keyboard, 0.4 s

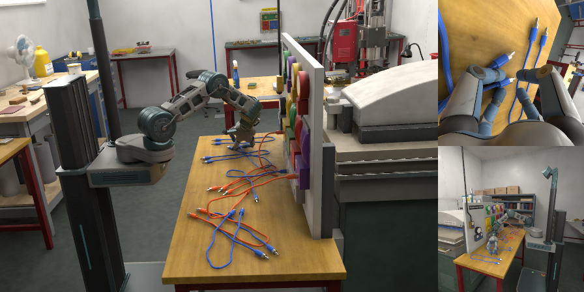R 49 693 1824, -19 73 66, 54 -48 69, 35, tips 0 -27 157, 27 0 157, 0 27 157, -27 0 157. Base. Camera 1522, -3 36 93, 100 7 0

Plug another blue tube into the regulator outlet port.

> a1 f4 s1 x11 thumb 0 8 0 index -8 0 0 middle 0 -6 0 ring 8 0 0
